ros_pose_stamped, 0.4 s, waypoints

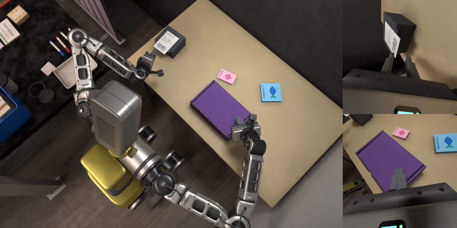R 465 -257 123, 41 57 -71, 81 -58 0, 0. L 454 262 88, 78 36 -51, -53 -3 -85, 31. Base. Camera 95 -302 1264, 16 23 -96, 69 -72 -6
right_pose: {position: {x: 0.4647, y: -0.2575, z: 0.1226}, orientation: {x: -0.823, y: -0.422, z: -0.338, w: 0.175}}
right_gripper: {position: 0.0000}
left_pose: {position: {x: 0.4535, y: 0.2620, z: 0.0881}, orientation: {x: -0.682, y: 0.537, z: -0.227, w: 0.442}}
left_gripper: {position: 0.0310}
base: {forward: 0.0000, left: 0.0000, turn_left: 0.000}

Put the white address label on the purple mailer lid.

right_pose: {position: {x: 0.4646, y: -0.2573, z: 0.1228}, orientation: {x: -0.823, y: -0.422, z: -0.338, w: 0.175}}
left_pose: {position: {x: 0.4952, y: 0.2642, z: 0.0846}, orientation: {x: -0.682, y: 0.537, z: -0.227, w: 0.441}}
